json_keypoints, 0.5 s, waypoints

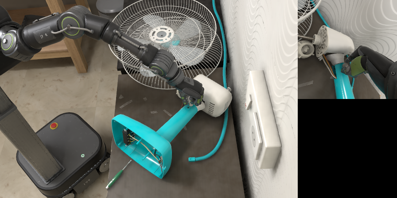R 399 -662 108, -21 -8 -98, 71 -70 -10, 12, tips 16 30 114, 19 66 113, 7 50 70, -12 47 63, -26 44 58. Camera -128 -1172 1102, 34 51 -79, 72 -69 -13
{"arm": {"points": [423.5, -652.5, 225.3, 387.2, -650.8, 109.8, 410.0, -673.1, 106.8], "thumb": [16.1, 29.9, 113.5], "index": [18.6, 66.3, 112.7], "middle": [6.6, 49.9, 70.0], "ring": [-12.2, 46.5, 62.7], "little": [-26.3, 43.8, 57.6]}}

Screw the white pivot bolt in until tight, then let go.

{"arm": {"points": [390.5, -609.8, 215.1, 381.4, -663.6, 107.0, 412.6, -655.9, 105.4], "thumb": [16.3, 30.0, 113.5], "index": [17.9, 69.7, 112.5], "middle": [6.6, 49.6, 70.1], "ring": [-12.2, 46.5, 63.1], "little": [-26.2, 43.8, 57.9]}}
